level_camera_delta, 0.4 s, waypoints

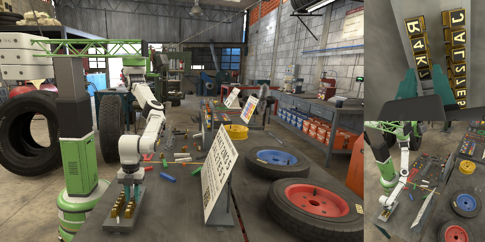R -193 516 761, 0 100 0, -100 0 4, 26. Base. Camera 588, 0 25 97, 100 -1 0

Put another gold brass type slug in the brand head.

R521460536500487500506 B500500500
